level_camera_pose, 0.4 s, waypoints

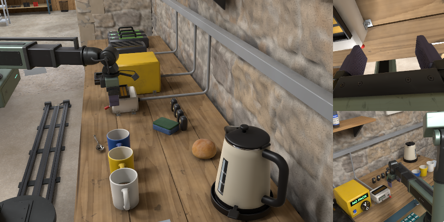R -237 558 1265, 0 100 0, 20 0 -98, 94. Base. Camera 667, -1 44 90, 100 2 0
R441640566500600500520500402094 B500500500

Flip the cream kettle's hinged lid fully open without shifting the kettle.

R441637566
